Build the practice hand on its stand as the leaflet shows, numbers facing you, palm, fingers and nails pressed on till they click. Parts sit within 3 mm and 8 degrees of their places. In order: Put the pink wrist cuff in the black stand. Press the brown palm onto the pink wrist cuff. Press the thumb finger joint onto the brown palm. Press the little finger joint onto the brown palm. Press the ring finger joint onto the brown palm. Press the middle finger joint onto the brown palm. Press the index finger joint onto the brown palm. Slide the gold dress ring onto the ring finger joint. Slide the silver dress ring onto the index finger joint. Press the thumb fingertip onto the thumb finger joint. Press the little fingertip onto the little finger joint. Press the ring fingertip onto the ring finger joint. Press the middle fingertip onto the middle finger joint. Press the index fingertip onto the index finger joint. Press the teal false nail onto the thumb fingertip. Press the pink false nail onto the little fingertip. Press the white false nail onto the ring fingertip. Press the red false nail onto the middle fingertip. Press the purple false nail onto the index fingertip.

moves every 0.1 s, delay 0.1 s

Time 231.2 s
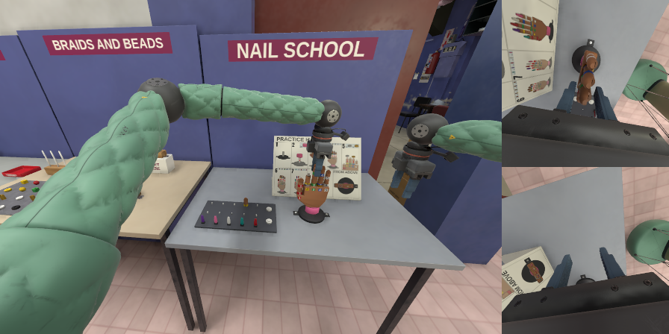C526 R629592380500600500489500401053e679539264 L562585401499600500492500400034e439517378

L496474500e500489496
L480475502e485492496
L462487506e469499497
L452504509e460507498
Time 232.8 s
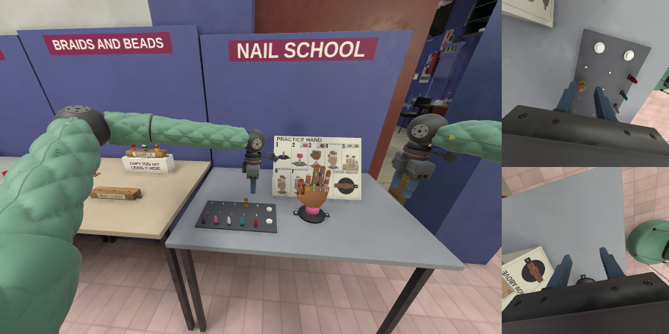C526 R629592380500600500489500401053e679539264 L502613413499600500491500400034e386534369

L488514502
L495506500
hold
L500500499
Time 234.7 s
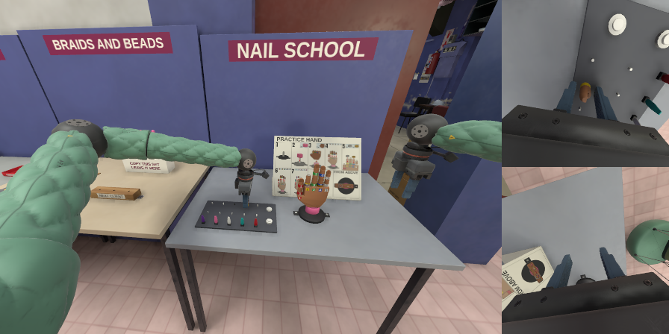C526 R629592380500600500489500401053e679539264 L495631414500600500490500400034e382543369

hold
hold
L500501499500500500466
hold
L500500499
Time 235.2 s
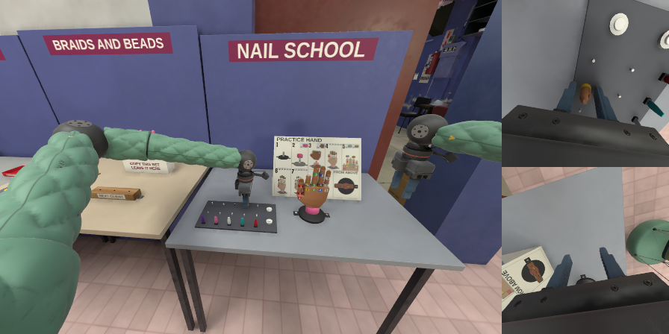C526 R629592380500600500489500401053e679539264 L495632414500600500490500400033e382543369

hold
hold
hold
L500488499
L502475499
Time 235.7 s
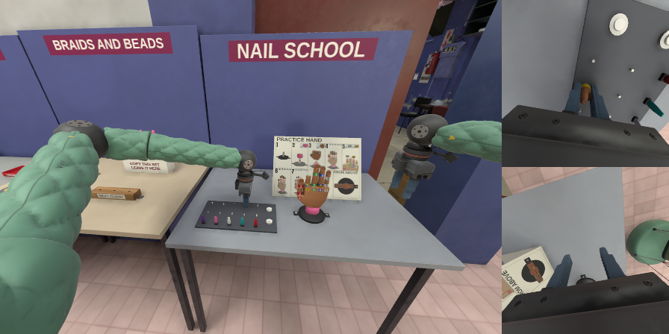C526 R629592380500600500489500401053e679539264 L495632414500600500490500400018e382543369

L513465496e510485502
L525460494e520481506
L535460492e527480509
L539462492e533482511
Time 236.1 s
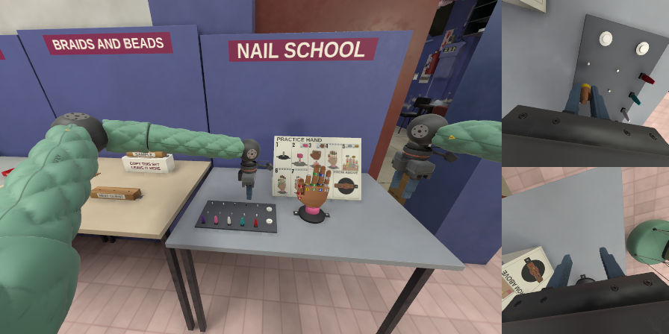C526 R629592380500600500489500401053e680539264 L501618413500600500491500400018e385537370

L539466491e534482510
L540466491e535482509
L541465491e537483509
L541467491e538483508
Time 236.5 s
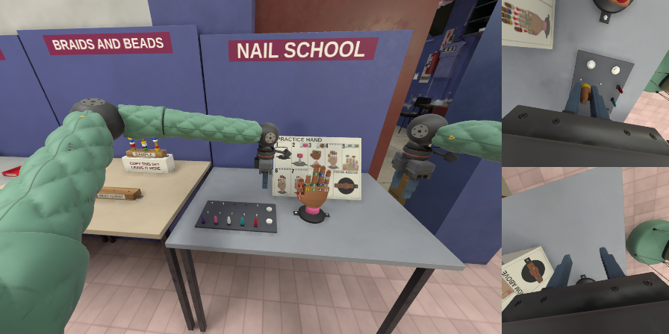C526 R629592380500600500489500401053e679539264 L520601409500600500491500400018e402527374

L542467491e539484507
L541469491e539484505
L541470491e540485504
L541470491e540486503
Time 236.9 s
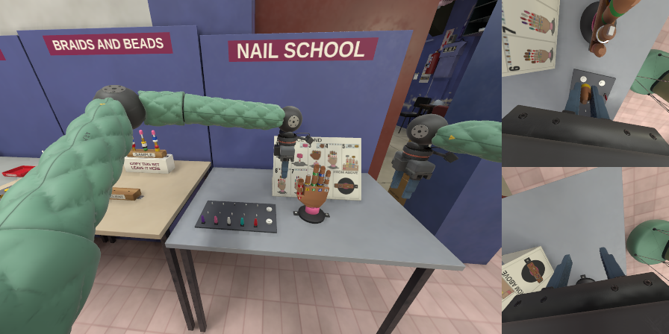C526 R629592380500600500489500401053e679539264 L536588406500600500490500400018e414521375

L539472491e539487502
L535477492e536490502
L525486494e527496502
L513494496e516499501
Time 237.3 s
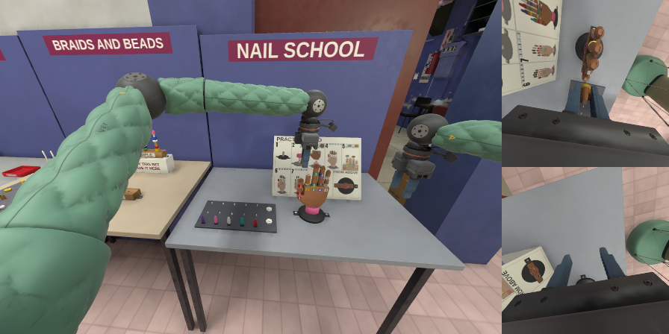C526 R629592380500600500489500401053e679539264 L553576402500600500490500400018e429514376

L504499498
hold
hold
hold
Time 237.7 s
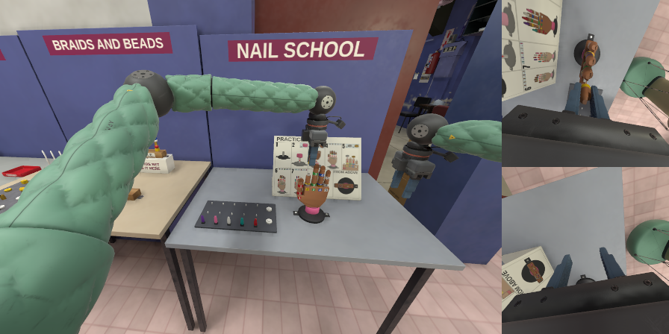C526 R629592380500600500489500401053e679539264 L557575402500600500491500400018e433513376

hold
hold
L498500500
L497500500
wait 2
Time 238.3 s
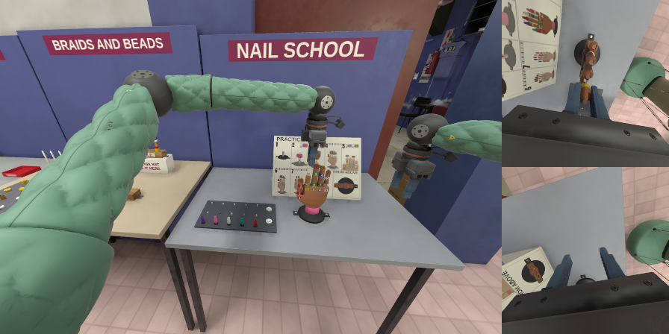C526 R629592380500600500489500401053e679539264 L556575402500600500490500400018e433513376

hold
L499510499
L498519499
L498522500
L499518500500499499500e503508504
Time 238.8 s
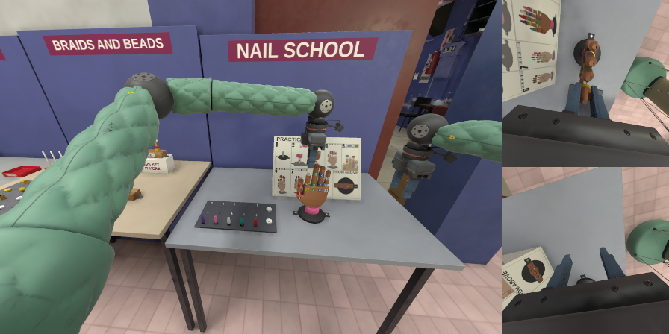C526 R629592380500600500489500401053e679539264 L556580402500600500490500400018e432516377

L499514499
L498510499
L499509499
L499509499
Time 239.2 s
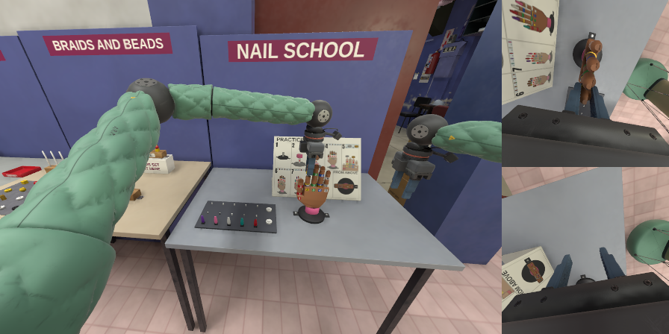C526 R629593380500600500489500401053e679539264 L556585402501600500491500400018e432518378

L499511499
L499512499
hold
L498508499
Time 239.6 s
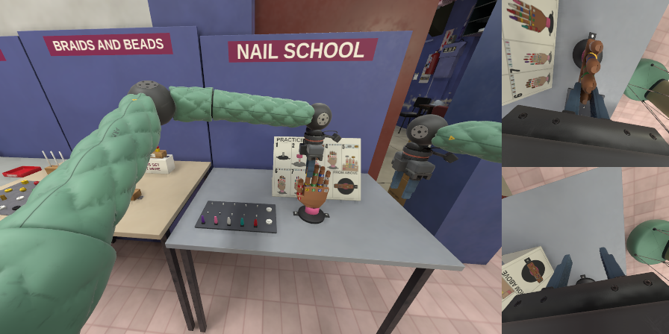C526 R629593380500600500489500401053e679539264 L556587402501600500491500400018e433519379

hold
hold
L499503499
L499499499
hold
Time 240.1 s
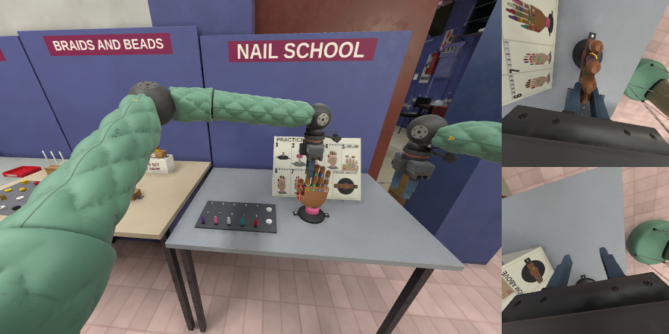C526 R629593380500600500489500401053e679539264 L556587402500600500491500400018e432519378

L498498499
hold
hold
L499499499500500500516
hold
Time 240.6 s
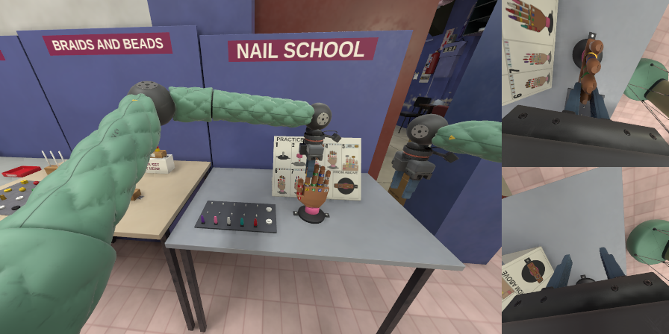C526 R629593380500600500489500401053e679539264 L556587402501600500491500400018e432519378

hold
hold
hold
hold
hold
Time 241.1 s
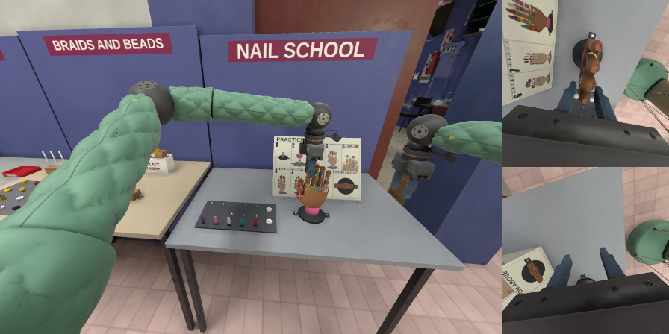C526 R629593380500600500489500401053e679539264 L556587402500600500491500400034e432519378

L498488499e504494498
L497476499e502489496
L491467497e495489495
L480469494500500500480e485489494
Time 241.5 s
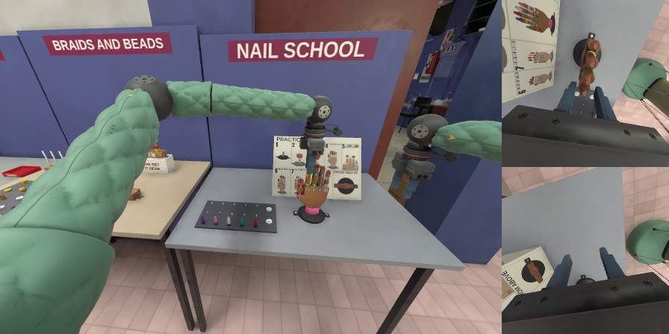C526 R629593380500600500489500401053e679539264 L556580401500600500491500400034e432516377

L467487490e472496494
L458508487e463506496
L454522487e459514497
L456526487e461514496
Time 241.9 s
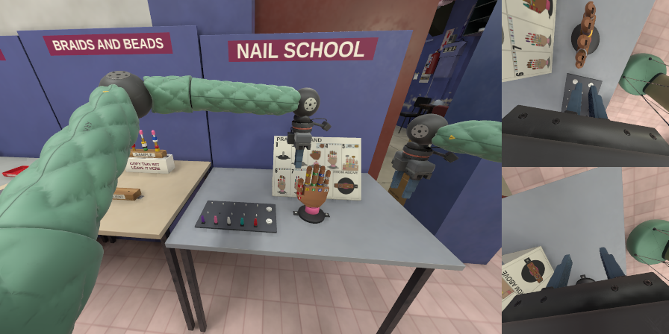C526 R629592380500600500489500401053e679539264 L541577397501600500491500400014e419514374

L457530487e462516495
L459529487e464518495
L459531487e464518494
L460531488e466518493
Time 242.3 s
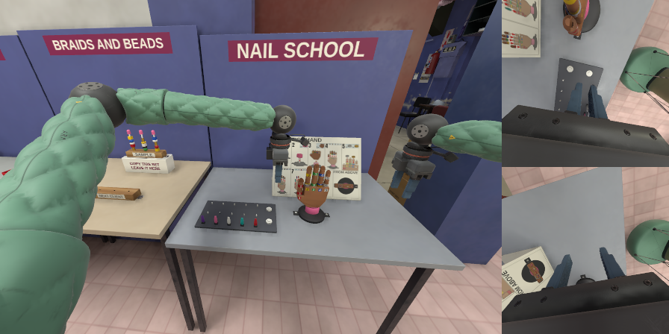C526 R629592380500600500489500401053e679539264 L523589392501600500491500400014e401520371

L460533488e466518491
L461534488
L462534487
L463534488
